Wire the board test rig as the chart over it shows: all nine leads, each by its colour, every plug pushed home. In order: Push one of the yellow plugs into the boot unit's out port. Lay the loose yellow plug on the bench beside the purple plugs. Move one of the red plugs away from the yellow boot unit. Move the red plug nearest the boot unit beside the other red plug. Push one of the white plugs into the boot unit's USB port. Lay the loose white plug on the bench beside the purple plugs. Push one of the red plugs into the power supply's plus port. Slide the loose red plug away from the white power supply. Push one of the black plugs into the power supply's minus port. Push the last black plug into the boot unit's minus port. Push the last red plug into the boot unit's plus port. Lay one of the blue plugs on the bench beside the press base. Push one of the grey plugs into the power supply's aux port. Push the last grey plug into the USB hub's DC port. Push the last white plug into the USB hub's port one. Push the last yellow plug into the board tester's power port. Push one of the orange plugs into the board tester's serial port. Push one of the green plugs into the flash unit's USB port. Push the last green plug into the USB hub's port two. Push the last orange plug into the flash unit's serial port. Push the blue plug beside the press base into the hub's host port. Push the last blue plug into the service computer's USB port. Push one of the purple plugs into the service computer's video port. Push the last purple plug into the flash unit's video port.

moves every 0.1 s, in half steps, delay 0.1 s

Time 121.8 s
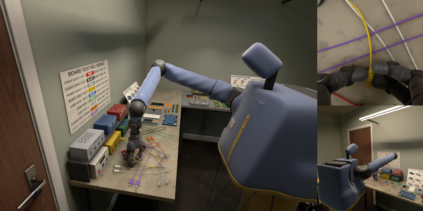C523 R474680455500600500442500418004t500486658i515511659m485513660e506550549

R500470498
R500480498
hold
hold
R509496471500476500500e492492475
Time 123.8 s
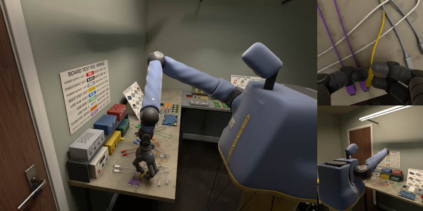C523 R491676423500600500584500446004t500486658i515511659m485513660e501534515

R523532475500480500500
R509530490t500516490m500485492
R502518499t500511493i500492495m500490494
Rt500502498i500501499m500499498
Rt500495501i500507501m500505500
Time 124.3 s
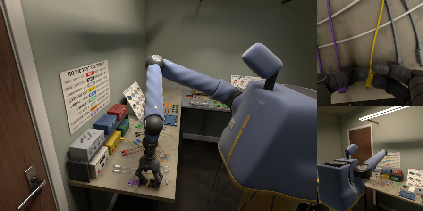C523 R497684417500600500595500468004t500486658i515511659m485513660e499539508

Rt500494501i500507501m500506500
Rt500494501i500507500m500505500
Rt500497500i500503500
Rm500501500
R502494499t500501500
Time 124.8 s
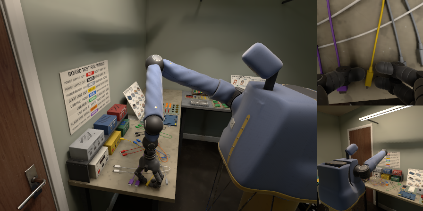C523 R497684417500600500595500468017t500479658i515519660m485519660e499539508

R502474499
R502454499
R502450499e512468509
R503460497e511472505
R501476496
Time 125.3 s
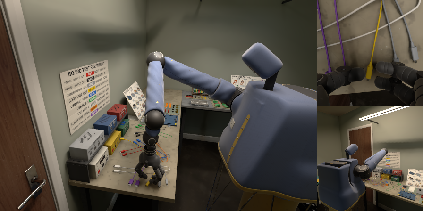C523 R497676417500600500595500468017t500480658i515519660m485519660e501533510

hold
hold
hold
R481496528500508500500
R458492562500516500500t500502499i500498499m500498499
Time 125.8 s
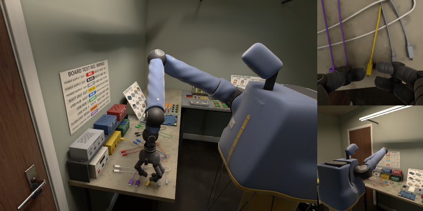C523 R497673417500600500595500468017t500480658i515519660m485519660e502531510

R442488584500526500500t500499500i500499500m500499500e514502584
R435488595500536500500t500501499i500499499m500499499e519502587
R432488598500542500500t500500501i500500501m500500501e521506588
R431488600500546500500e522510584
R430488598502546500500e522512576
